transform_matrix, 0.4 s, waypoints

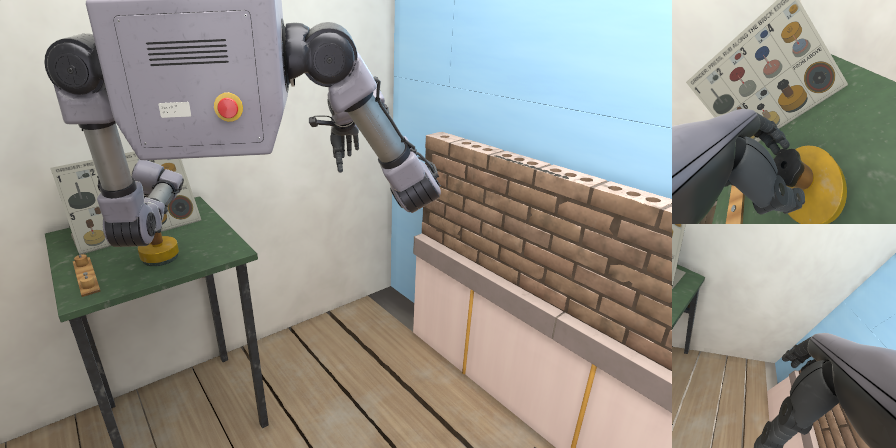R 446 -250 1159, 4 -1 -100, 100 -2 4, 96, tips 15 -12 123, 26 105 124, 5 106 125, -16 106 122, -40 102 103. L 479 338 970, 0 -2 -100, -79 -61 1, 57, tips 15 -11 124, 24 -82 125, 5 -83 125, -11 -40 66, -27 -38 60. Base. Camera -888 -205 1607, 90 -2 -44, -4 -100 -4
right matrix: 0.019 0.999 0.040 0.446 1.000 -0.018 -0.014 -0.250 -0.013 0.040 -0.999 1.159; gripper: 0.096; thumb: 0.015 -0.012 0.123; index: 0.026 0.105 0.124; middle: 0.005 0.106 0.125; ring: -0.016 0.106 0.122; little: -0.040 0.102 0.103
left matrix: 0.614 -0.789 -0.004 0.479 -0.789 -0.614 -0.016 0.338 0.010 0.013 -1.000 0.970; gripper: 0.057; thumb: 0.015 -0.011 0.124; index: 0.024 -0.082 0.125; middle: 0.005 -0.083 0.125; ring: -0.011 -0.040 0.066; little: -0.027 -0.038 0.060
base: 0.000 0.000 0.000

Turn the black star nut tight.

right matrix: 0.018 0.999 0.040 0.446 1.000 -0.018 -0.013 -0.250 -0.012 0.040 -0.999 1.159
left matrix: 0.998 -0.063 0.000 0.482 -0.063 -0.998 -0.003 0.339 0.000 0.003 -1.000 0.970; gripper: 0.056; thumb: 0.015 -0.010 0.124; ring: -0.012 -0.040 0.065
